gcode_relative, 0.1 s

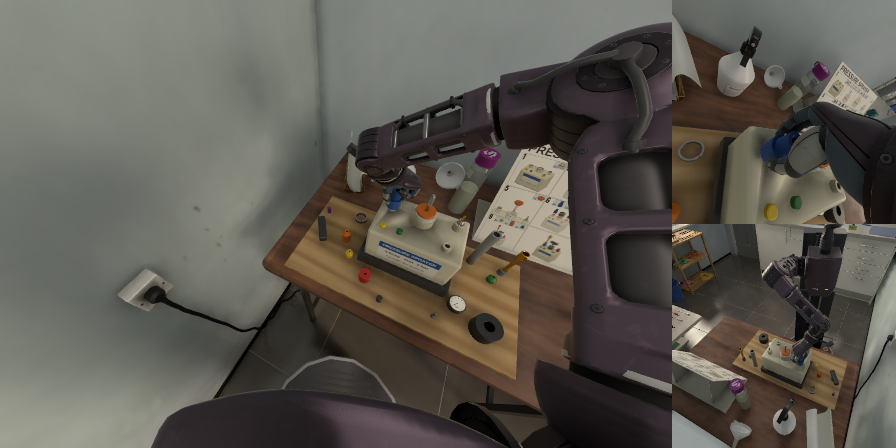R 531 -87 192, 0 0 -100, 60 -80 0, 27, tips 12 19 104, 20 58 105, 5 59 105, -8 34 48, -18 34 44. Base. Camera 124 8 611, 59 7 -80, 12 -99 0

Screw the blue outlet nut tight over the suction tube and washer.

G91 G1 X0.0 Y0.0 Z0.0 A0.0 B-0.1 C-9.3 S11.6
M100 (thumb) 1.5 0.6 -0.4
M100 (ring) 0.1 0.9 -1.2
